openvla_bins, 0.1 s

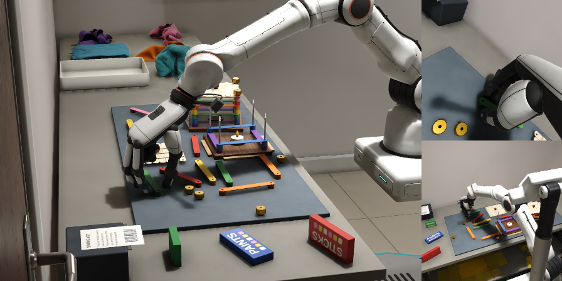R -127 99 1632, 2 93 36, -93 15 -35, 27, tips 21 42 177, 34 91 178, 9 91 178, -14 57 94, -30 55 84. Base. Camera 711, 0 -93 -36

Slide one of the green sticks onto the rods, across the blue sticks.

128 129 128 128 128 128 52 128 128 128 128 128 128 128 128 128 128 128 128 128 128 128 128 128 128
